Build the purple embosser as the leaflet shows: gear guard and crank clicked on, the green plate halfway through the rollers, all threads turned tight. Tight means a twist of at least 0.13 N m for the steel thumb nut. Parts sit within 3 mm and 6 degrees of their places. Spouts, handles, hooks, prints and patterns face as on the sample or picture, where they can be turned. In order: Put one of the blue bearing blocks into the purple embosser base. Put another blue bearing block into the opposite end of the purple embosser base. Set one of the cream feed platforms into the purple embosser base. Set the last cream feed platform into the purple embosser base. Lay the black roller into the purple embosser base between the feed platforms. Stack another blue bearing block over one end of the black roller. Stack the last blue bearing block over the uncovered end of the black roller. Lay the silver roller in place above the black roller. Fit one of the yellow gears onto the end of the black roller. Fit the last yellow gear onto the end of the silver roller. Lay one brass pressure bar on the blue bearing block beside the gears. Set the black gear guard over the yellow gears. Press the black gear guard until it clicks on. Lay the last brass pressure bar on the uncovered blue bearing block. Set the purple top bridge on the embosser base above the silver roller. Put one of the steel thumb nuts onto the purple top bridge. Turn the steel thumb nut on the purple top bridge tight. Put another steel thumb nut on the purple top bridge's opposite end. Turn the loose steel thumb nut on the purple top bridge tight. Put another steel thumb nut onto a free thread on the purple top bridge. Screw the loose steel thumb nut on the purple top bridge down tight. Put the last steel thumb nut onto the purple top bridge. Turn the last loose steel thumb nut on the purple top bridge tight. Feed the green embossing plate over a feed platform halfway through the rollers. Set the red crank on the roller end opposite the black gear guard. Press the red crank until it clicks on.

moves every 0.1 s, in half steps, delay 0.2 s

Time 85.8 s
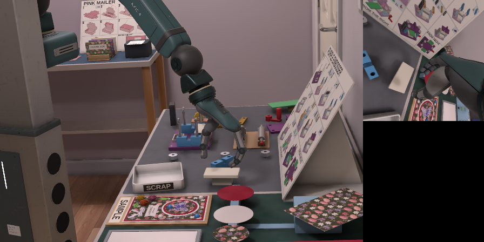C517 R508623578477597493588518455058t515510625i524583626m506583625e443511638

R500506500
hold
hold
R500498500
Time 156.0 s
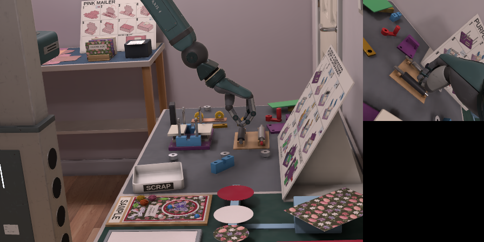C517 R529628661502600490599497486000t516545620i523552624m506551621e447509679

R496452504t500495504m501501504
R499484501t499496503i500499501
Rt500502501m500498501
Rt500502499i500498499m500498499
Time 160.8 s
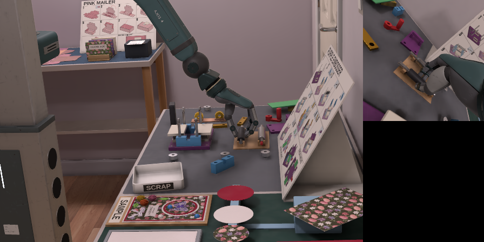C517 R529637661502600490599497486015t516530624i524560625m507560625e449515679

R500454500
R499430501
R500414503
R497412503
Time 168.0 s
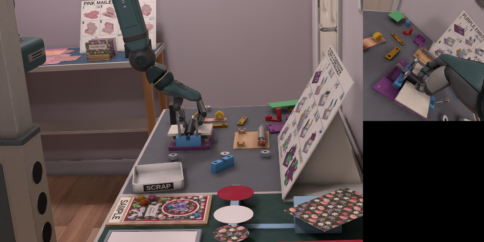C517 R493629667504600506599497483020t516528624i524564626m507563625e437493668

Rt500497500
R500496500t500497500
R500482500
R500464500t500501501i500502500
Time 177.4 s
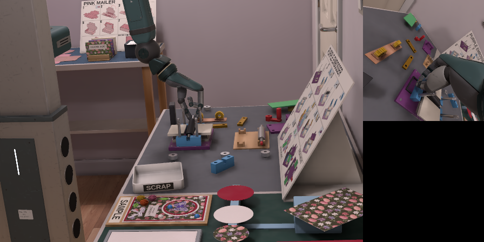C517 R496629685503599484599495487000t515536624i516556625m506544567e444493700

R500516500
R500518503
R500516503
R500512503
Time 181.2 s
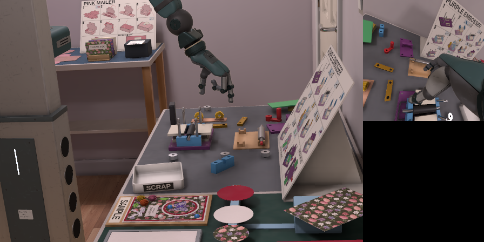C517 R514612676495597523579518442056t515498624i515596626m506544574e440488698

hold
hold
B497500500
B489500500
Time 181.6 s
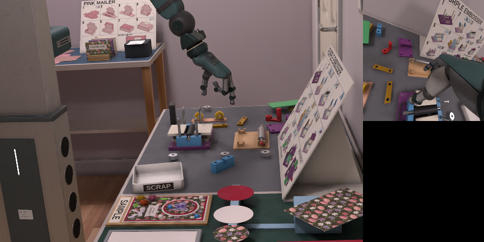C517 R515613676495597523579518441056t515498624i515596626m506544574e441489698

B477500500
B464500500
B454500500
B446500500
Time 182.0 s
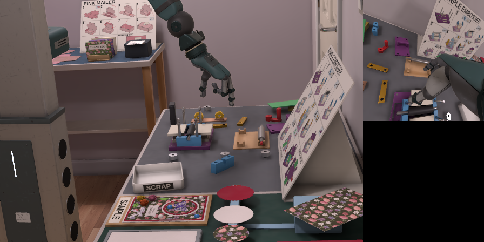C517 R513613667495597523579518441056t515498624i515596626m506544574e439489689

B441500500
B437500500
B435500500
B436500501
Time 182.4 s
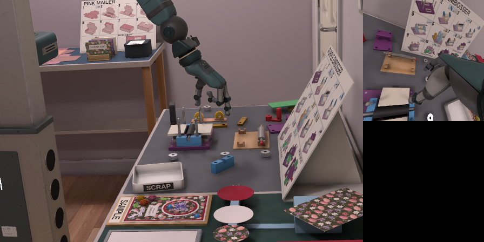C517 R508613643495597523579518441056t515498624i515596626m506544574e433489664

B441500501
R501500501500502500500 B448500500
R500500503 B456500500
R499500501500500500500 B465500500
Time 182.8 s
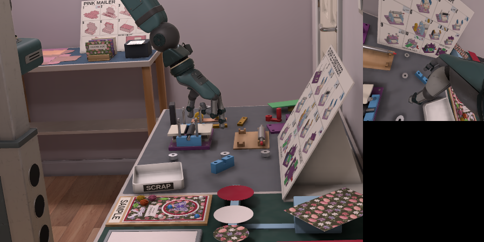C517 R502613617496597524579518441056t515498624i515596626m506544574e428489639

B477500500
B489500500
hold
hold
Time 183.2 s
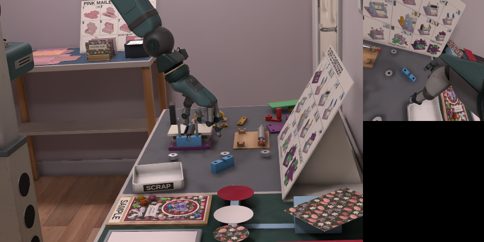C517 R500613607496597524579518441056t515498624i515596626m506544574e426489629

hold
hold
hold
hold
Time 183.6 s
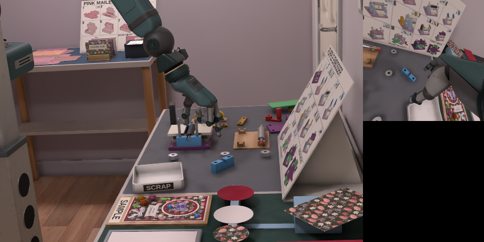C517 R500613607496597524579518441056t515498624i515596626m506544574e426489629

R500514500
R500530500
R500550503
R500562503
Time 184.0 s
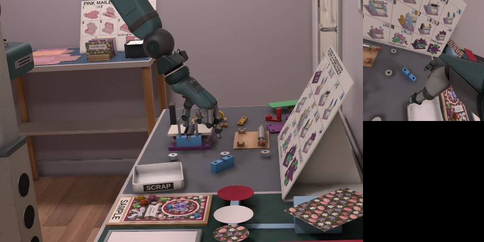C517 R500615607496597524579518441056t515498624i515596626m506544574e426489628

R501554501
R500536500
R499516501
hold
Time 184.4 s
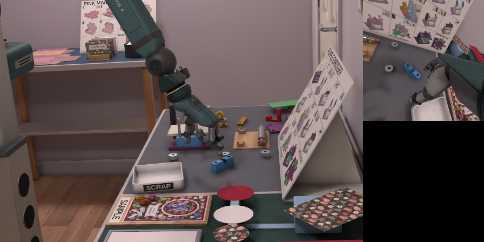C517 R500627607495597524579518441056t515498624i515596626m506544574e431499627

R500500500
hold
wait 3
R500516500
R500532500
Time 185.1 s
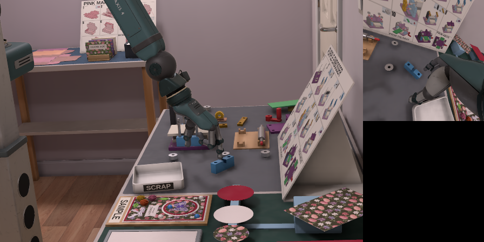C517 R500628607496597524579518441056t515498624i515596626m506544574e431499627

R500538500
R496532502
R485520507499498499500
R474508516498498496500
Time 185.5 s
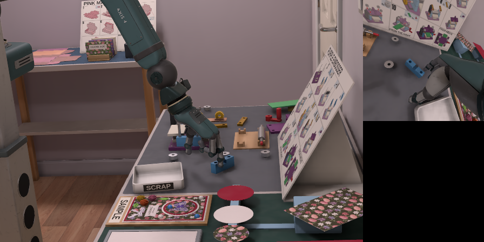C517 R500634607495597524579518441056t515498624i515596626m506544574e433503626

R468502522498498496500
R468500525498498496500
R472502529497496494500
R478502532498496493500
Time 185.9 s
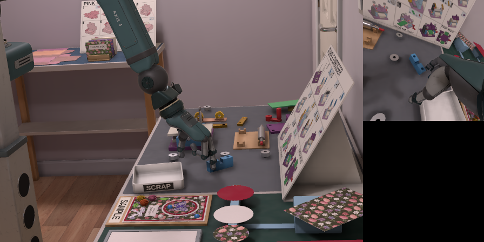C517 R494636612498597522580515442056t515498624i515596626m506544574e433502627

R483502536500496494500
R488504539498494496500
R494504538498492496500
R498500534498492496500
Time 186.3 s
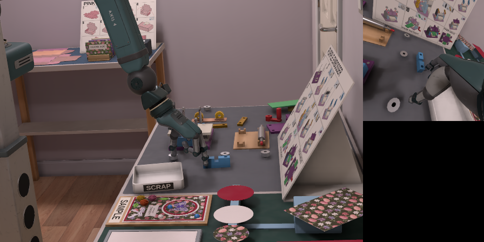C517 R490637619502598521583510445056t515498624i515596626m506544574e433501630

R498492520
R497482506499498499500
R501472499
R514466494500500497500
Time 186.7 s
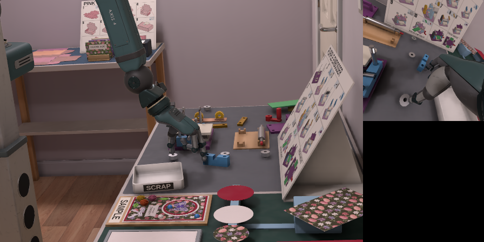C517 R489635623503598520585508448056t515498624i515596626m506544574e433499633

R534474485498502496500
R556484476498502493500
R571490468497500492500
R576492467495500490500
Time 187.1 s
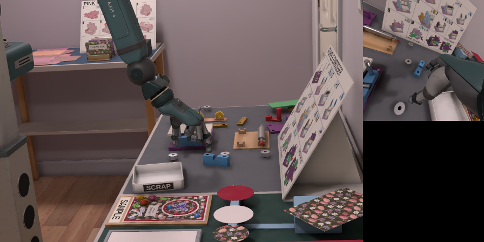C517 R495630621506598519585505447056t515498624i515596626m506544574e432496633

R559494473497500492500
R538494483498500493500
R517498491
hold
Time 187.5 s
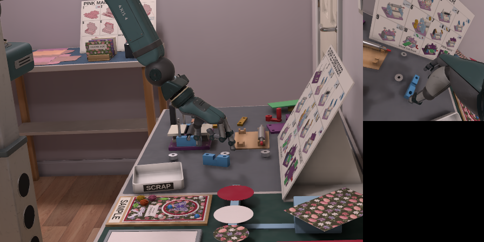C517 R509628615511598517585499447056t515498624i515596626m506544574e434501631

hold
R500498500500500500500
hold
R500500500
hold
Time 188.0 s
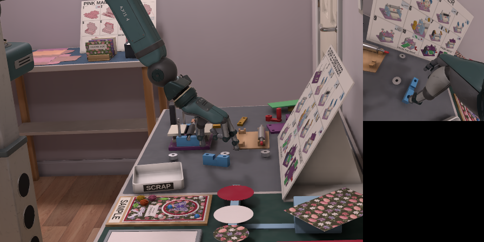C517 R510628614512598516585498447056t515498624i515596626m506544574e434502631

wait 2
R496502504497496500500
R493504510496492502500
R491508516494490503500
R491514516494490503500
